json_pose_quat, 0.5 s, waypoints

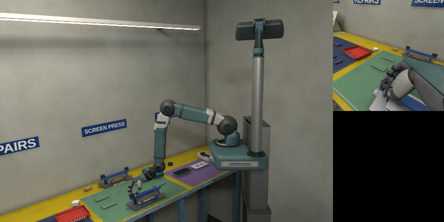R 618 14 83, 33 42 -84, 80 -60 1, 20, tips 4 30 122, 22 64 126, 3 65 125. Base. Camera 254 1477 871, 9 -98 -19, -100 -9 -4
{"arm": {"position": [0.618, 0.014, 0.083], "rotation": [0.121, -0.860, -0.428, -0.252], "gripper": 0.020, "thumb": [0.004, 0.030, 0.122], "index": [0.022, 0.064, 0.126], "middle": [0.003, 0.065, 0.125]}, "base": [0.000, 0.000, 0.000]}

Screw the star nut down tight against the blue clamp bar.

{"arm": {"position": [0.618, 0.012, 0.083], "rotation": [0.133, -0.863, -0.390, -0.292], "gripper": 0.003, "thumb": [0.021, 0.052, 0.115], "index": [0.020, 0.048, 0.119], "middle": [0.004, 0.055, 0.122]}}
